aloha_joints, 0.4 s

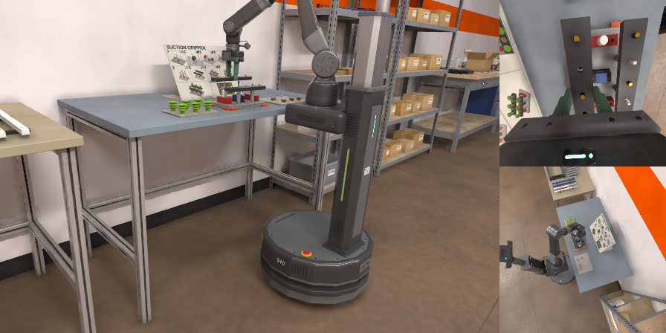R joints -36 31 97 0 52 -53, 451 200 982, 0 0 -100, -100 2 0, 40. Torso joints 490. Base. Camera -880 1415 1153, 66 -68 -33, -70 -71 5
[-0.621, 0.540, 1.688, -0.002, 0.913, -0.930, 0.36, 0.490, 0.000, 0.000, 0.000]

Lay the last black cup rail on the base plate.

[-0.621, 0.556, 1.699, -0.002, 0.887, -0.931, 0.27, 0.491, 0.000, 0.000, 0.000]
